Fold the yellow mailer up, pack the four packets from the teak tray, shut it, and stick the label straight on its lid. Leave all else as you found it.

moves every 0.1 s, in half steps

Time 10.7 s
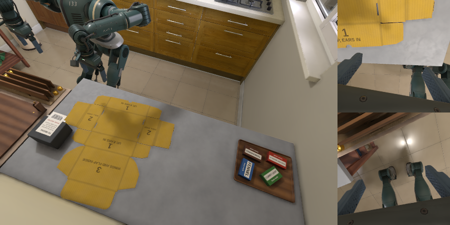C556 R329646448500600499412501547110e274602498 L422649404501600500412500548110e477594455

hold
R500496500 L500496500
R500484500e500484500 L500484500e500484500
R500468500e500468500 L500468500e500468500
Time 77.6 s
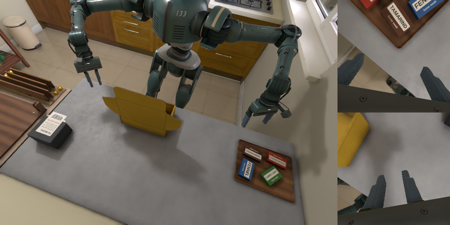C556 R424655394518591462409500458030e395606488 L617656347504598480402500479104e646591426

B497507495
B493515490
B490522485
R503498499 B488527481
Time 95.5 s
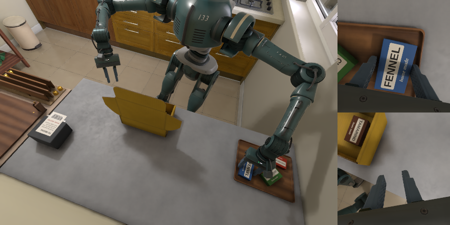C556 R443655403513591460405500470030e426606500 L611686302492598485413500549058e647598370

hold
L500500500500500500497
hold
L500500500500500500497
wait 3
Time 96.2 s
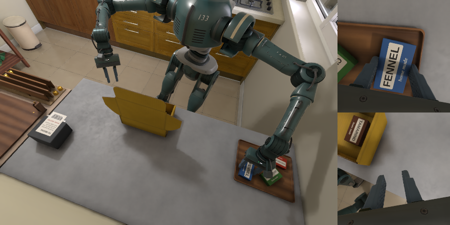C556 R443655403513591460405500470030e426606500 L611686302492598485413500549054e647598370

L500482500
L499460502
L489432511500498500500
L477410523500496500500
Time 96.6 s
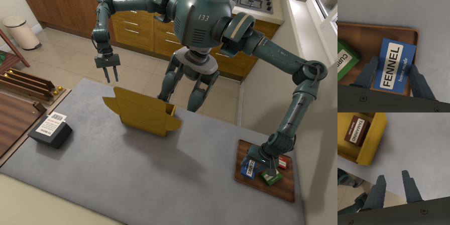C556 R443655403513591460405500470030e426606500 L610680303492598485412500548054e650596372

L465410535500496500500
L455426544500496500500
L438454554502496501500
L424478566502494501500
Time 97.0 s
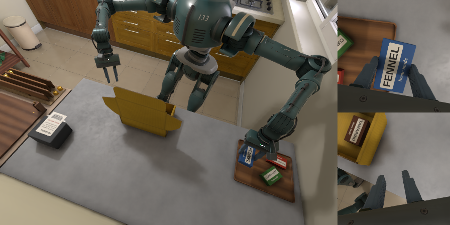C556 R443655403513591460405500470030e426606500 L602663311492598484411500545054e653594377

L416492569500494500500
L417498567500496500500
L415498566502496501500
L416498564502496501500
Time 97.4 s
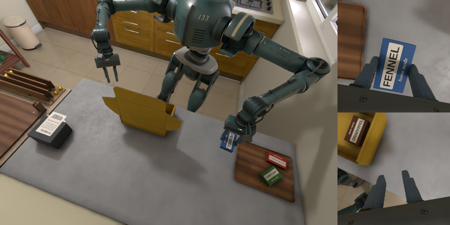C556 R443655403513591460405500470030e426606500 L581661328493598484409500542054e650595373

L415498566502496501500
L415498566500494500500
L415498566500494500500e443510450
L415498566502496501500e435504449
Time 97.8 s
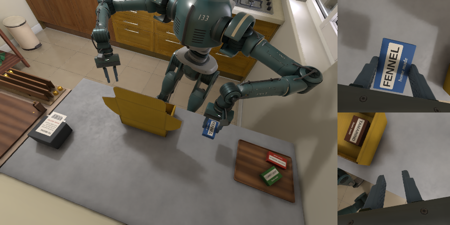C556 R443655403513591460405500470030e426606500 L562660343494598484407501538054e640598363

L415496562502496501500e426508449
L412498558500494500500
L406500552500494500500
L402500541
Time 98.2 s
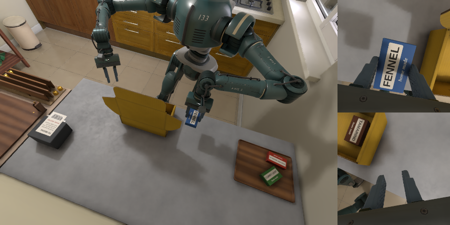C556 R443655403513591460405500470030e426606500 L543660356495598483406501534054e619601352

L401500534502496501500
L397502528502494501500
L397506523499496502500e387508489
L397510522499498502500e390504499
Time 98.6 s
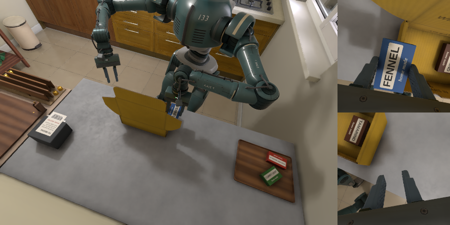C556 R443655403513591460405500470030e426606500 L520661362495599484405500531054e594604347

L397518517
L406524512
L443516506500500500500
L482504501
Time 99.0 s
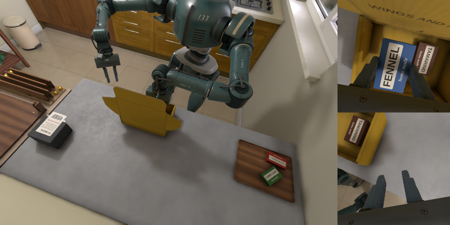C556 R443655403513591460405500470030e426606500 L502665365495599484405500531054e575606349

L501500498499500502500
hold
L500504500
L499528497
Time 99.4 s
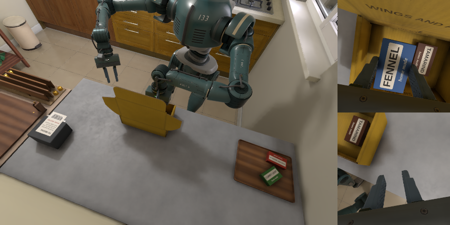C556 R443655403513591460405500470030e426606500 L501665365495598483405500530054e575607349

L499554493
L498568490
L497566492
L499558497e498520506
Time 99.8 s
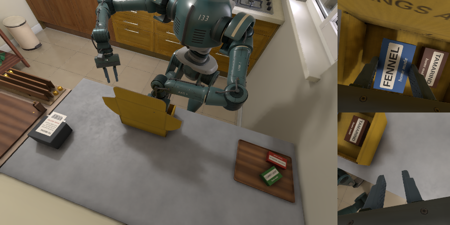C556 R443655403513591460405500470030e426606500 L501679363495598483405500530054e574613351

L501550498
L501536498
L500522500500500500511
L500508500
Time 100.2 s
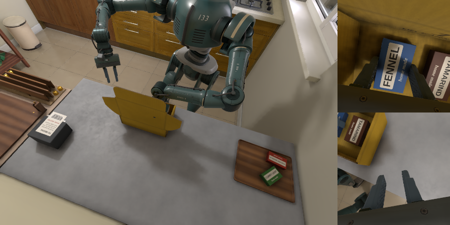C556 R443655403513591460405500470030e426606500 L501687363495598483405500530055e574616352

hold
hold
hold
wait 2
L500480500
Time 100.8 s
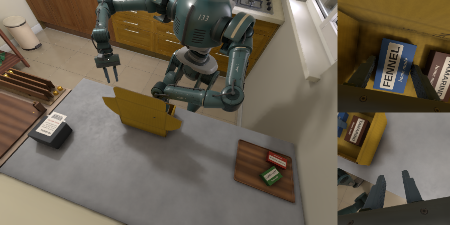C556 R443655403513591460405500470030e426606500 L501687363495598483405500530065e574617352

L501454503
L502428510
L508410517
L523406516e516454487
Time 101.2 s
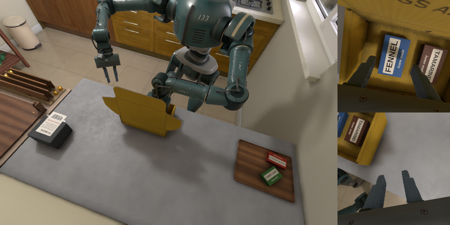C556 R443655403513591460405500470030e426606500 L502672365495598483405500530065e575611350

L541418511500504500500e537456485
L567446496500510500500e565466486
L588474481501514498500
L598494474501514498500
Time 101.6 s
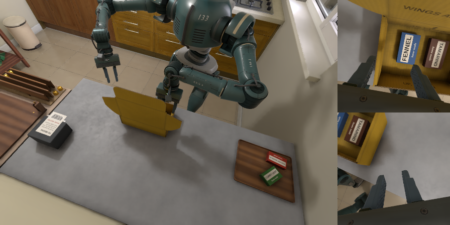C556 R443655403513591460405500470030e426606500 L513660365493598483406500535065e589603347

L598500474500514500500
L597502472500514500500
L598502470501514498500
L597502467501514498500
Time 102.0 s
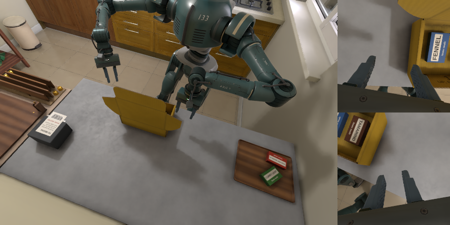C556 R443655403513591460405500470030e426606500 L537660358492598484412500547065e615602350

L596502463501514498500
L592502457500514500500
L590502451500514500500
L588502451498514499500
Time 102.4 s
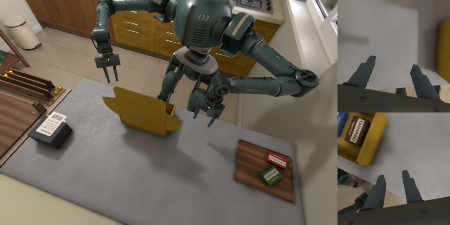C556 R443655403513591460405500470030e426606500 L556660350490598486416499555065e638598362

L589502449498514499500
L589502449501514498500
L587502448501514498500
L587502448500514500500
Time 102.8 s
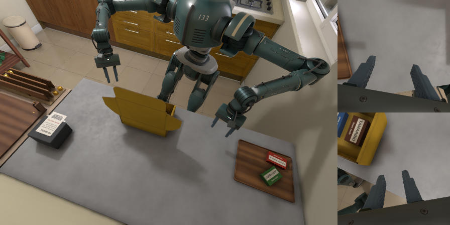C556 R443655403513591460405500470030e426606500 L575660339489599487423500564065e652594375

L589502449498514499500e535492545
L589500449498516499500e527498538
L587500448500516500500
L587502448500514500500
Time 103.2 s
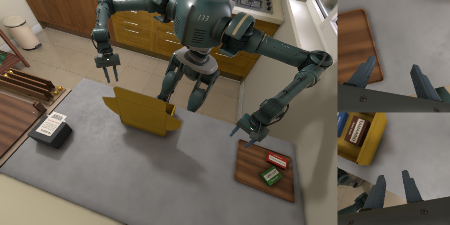C556 R443655403513591460405500470030e426606500 L595660327487598488431500572065e658593384

L588504451499514497500
L589502449499514497500
L587502448498514499500
L587502448500516500500
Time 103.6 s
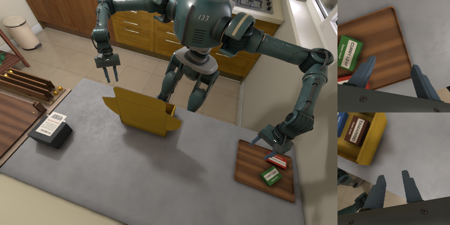C556 R443655403513591460405500470030e426606500 L617661315486598489439500580065e659592385

L586506445500516500506
L575518441498514499500
L566534437499514497500
L558556444499514497500
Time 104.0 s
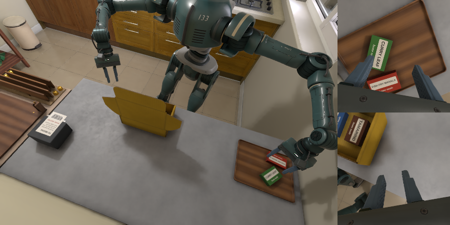C556 R443655403513591460405500470030e426606500 L634665302485598492449499586071e655594378

L550566458498514499500
L532544477
hold
L500502500499500497500
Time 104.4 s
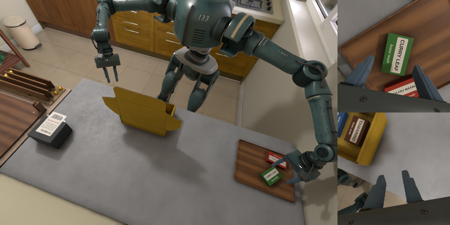C556 R443655403513591460405500470030e426606500 L642674296484598492454500589071e649597372

hold
hold
L493524501
L487546501
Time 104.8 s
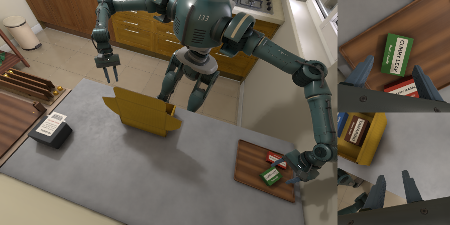C556 R443655403513591460405500470030e426606500 L641676296485599492455500589071e649597371

L487548499
L494540498500498500500
L496528498
L496518498
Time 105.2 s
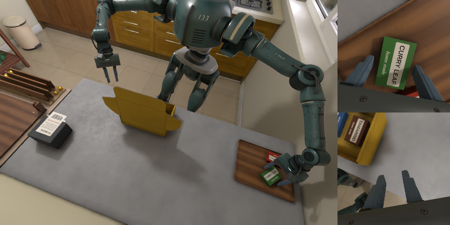C556 R443655403513591460405500470030e426606500 L639685296485598492454500589071e646599368

hold
L500502500
L502500501500500500497
hold
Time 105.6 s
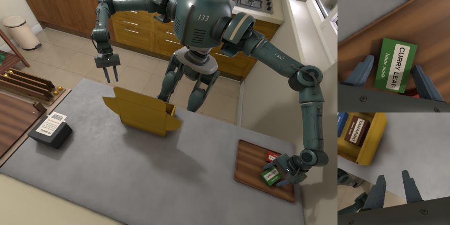C556 R443655403513591460405500470030e426606500 L639686296485598492454500589069e645600368

hold
L500500500500500500497
hold
L500500500500500500497
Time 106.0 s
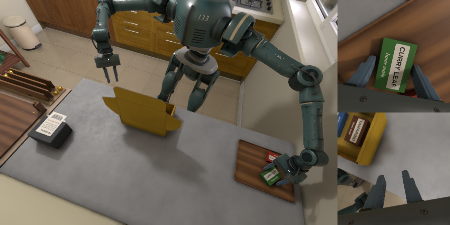C556 R443655403513591460405500470030e426606500 L639686296485598492454500589065e645600368

hold
L500500500500500500497
hold
L500500500500500500497
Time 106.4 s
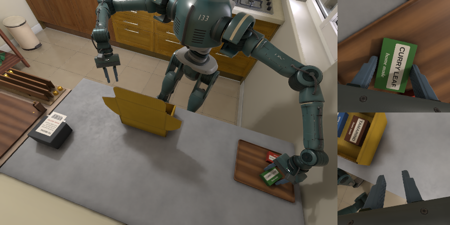C556 R443655403513591460405500470030e426606500 L639686296485598492454500589059e645600368

hold
L500500500500500500497
hold
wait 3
L500482500
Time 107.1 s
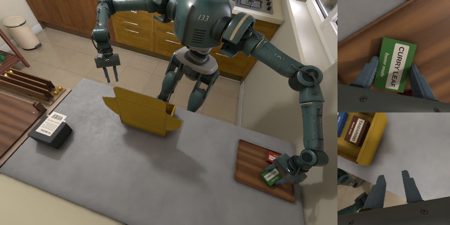C556 R443655403513591460405500470030e426606500 L639686296485599492454500589054e645600368

L497460501
L487432510500494500500
L474412520500488500500
L464410533500486500500
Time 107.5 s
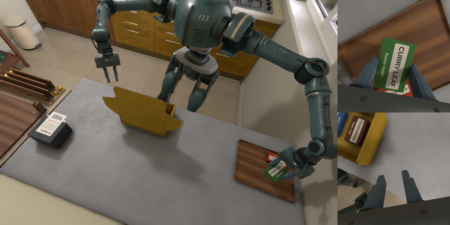C556 R443655403513591460405500470030e426606500 L635670299486598490449501586054e651595374

L453426545502486501500e539490547
L435452555501486503500e533494545
L423480563502486501500e523496534
L413494561502486501500e513496521
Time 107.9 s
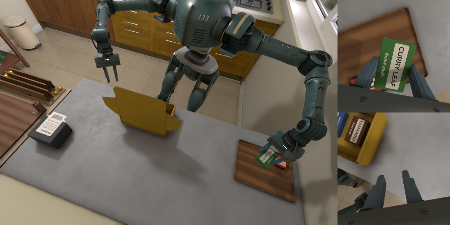C556 R443655403513591460405500470030e426606500 L620661311487599489440501580054e658593384

L408500559502488501500
L407498556501488503500
L407498556501486503500
L407500556500486500500
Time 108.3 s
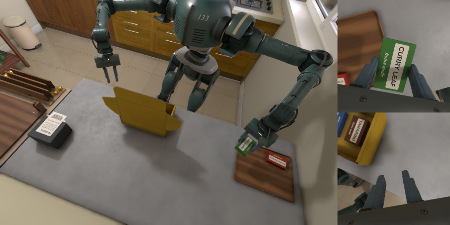C556 R443655403513591460405500470030e426606500 L600661324487598488432500573054e658593384

L405500555500486500500
L407498556502486501500
L409498555502486501500
L407498556502486501500
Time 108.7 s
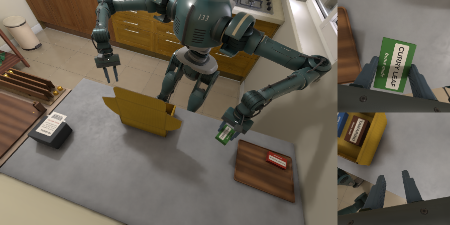C556 R443655403513591460405500470030e426606500 L579660336489598486425501566054e653594376

L409500557502486501500
L409498555502486501500
L407498554500486500500
L407500554500486500500e421512436
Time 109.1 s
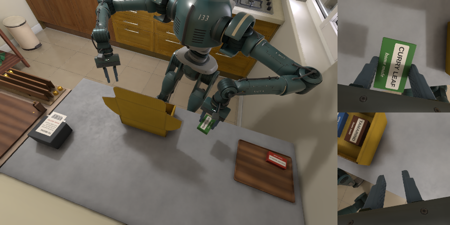C556 R443655403513591460405500470030e426606500 L558660349491599486418501557054e640598363

L406498553501486503500e410508440
L404498546501486503500e397512445
L402500541502486501500e388512451
L399500533500486500500
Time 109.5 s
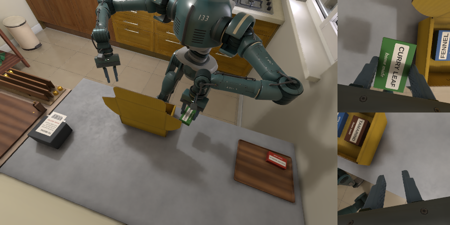C556 R443655403513591460405500470030e426606500 L537660358492599485412500548054e618600351

L395500532500486500500
L396500530500486500500
L396500530499486502500
L397500528499488502500
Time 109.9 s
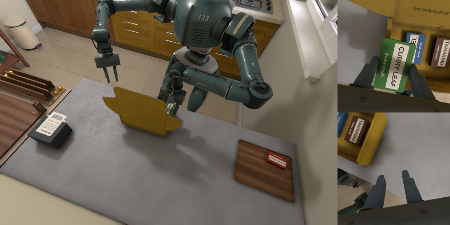C556 R443655403513591460405500470030e426606500 L514660365494598484408501538054e590603347

L397502528502488501500e388504513
L395506527502488501500e391502521
L395510523499490502500e394502529
L397518517499494502500
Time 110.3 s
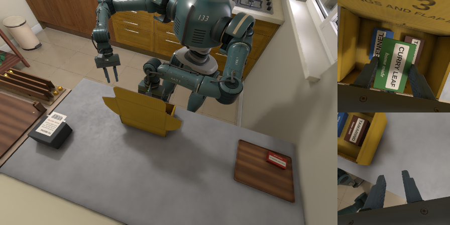C556 R443655403513591460405500470030e426606500 L490662370495599484405501530054e566604351

L406522512
L443518506
L482506501
hold
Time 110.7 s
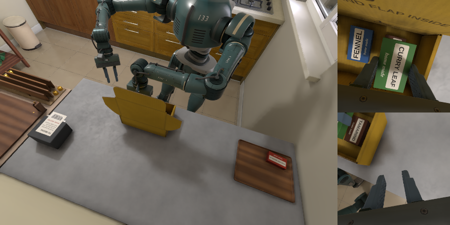C556 R443655403513591460405500470030e426606500 L480665372495599484405500530054e554606357

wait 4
L501500498
hold
hold
hold
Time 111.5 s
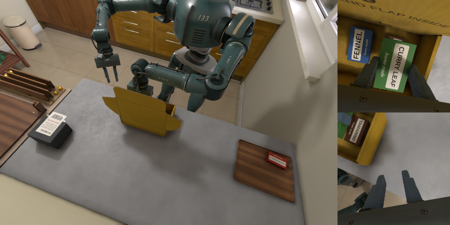C556 R443655403513591460405500470030e426606500 L480665372495599484405500530054e554606357

L500540496
L498578490
L499576493
L499556497
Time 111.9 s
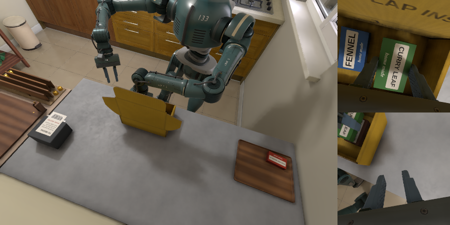C556 R443655403513591460405500470030e426606500 L480677370495599484405500530054e554612358

L499536502
L499522502500500500511
hold
L501502498
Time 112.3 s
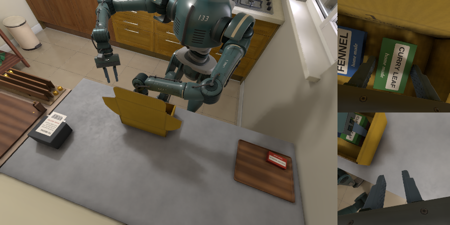C556 R443655403513591460405500470030e426606500 L480683371495599484405500530065e554615359

hold
hold
hold
L500478500e500482496
L501454503
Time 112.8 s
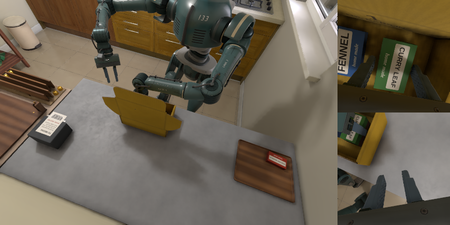C556 R443655403513591460405500470030e426606500 L480682370495599484405500530065e554614359

L503426512
L513412521
L538418512500494500500
L566438498500486500500e552470470
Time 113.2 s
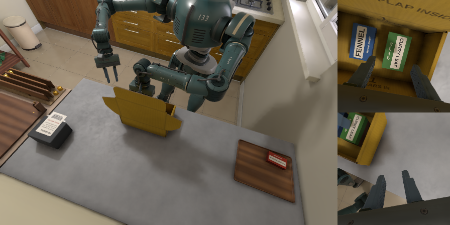C556 R443655403513591460405500470030e426606500 L482665373495598483405500530065e557606355

L588468483500480500500e571480467
L598492474501478498500e585494469
L602502469501476498500e592498474
L602502469500476500500
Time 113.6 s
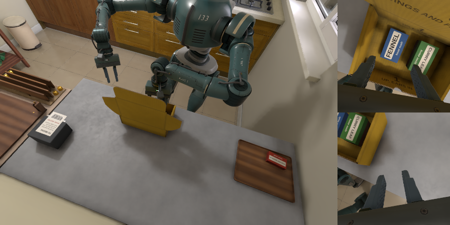C556 R443655403513591460405500470030e426606500 L502659369497598483401500515065e575604349

L602502469500478500500
L602502469501478498500
L601502471501476498500
L601502471501476498500
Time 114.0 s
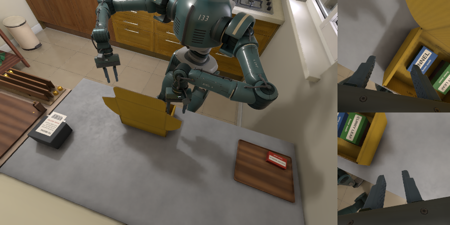C556 R443655403513591460405500470030e426606500 L525659362500598482400500497065e598604347

L600502469500478500500
L601502467500478500507e604486527
L599502466501478498500e603482533
L597504465501478498500e596486541
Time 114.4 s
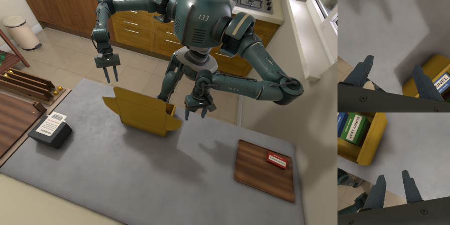C556 R443655403513591460405500470030e426606500 L550660354503598483403500478072e622601353

L598504463501476498500e591484547
L596504463500476500500
L599504462500478500500
L599504462500478500500
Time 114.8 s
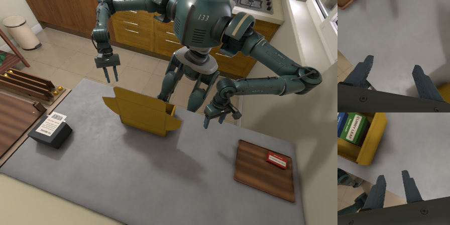C556 R443655403513591460405500470030e426606500 L569661347506599484407500463072e642597365

L597504461500478500500
L597504461498478499500
L599502462499476497500
L598504463501476498500
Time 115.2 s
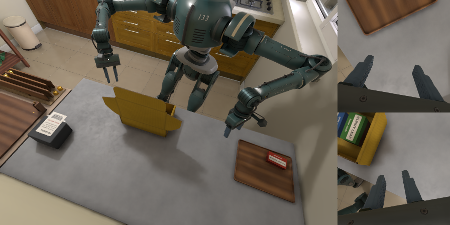C556 R443655403513591460405500470030e426606500 L594662337510598485416500445072e655593378

L598504463500478500500e532492548
L598504463500478500500e527496544
L596504463500478500500
L597504461500478500500
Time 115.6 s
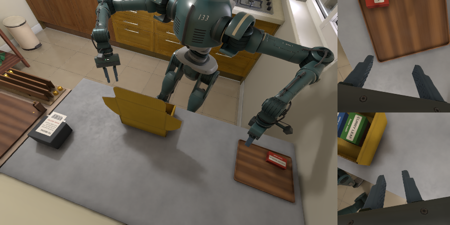C556 R443654403513591460405500470030e426606500 L613662330511599487426500433072e661591388

L597504461500476500500
L599504462498476499500
L596512463498478499500
L591524465501478498500
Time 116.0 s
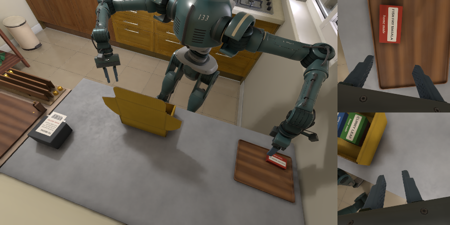C556 R443655403513591460405500470030e426606500 L635664321513599489439500421072e662590391

L579546468501476498500e494514484
L566562473498478499500e490516478
L537544483498488499500
L510514496
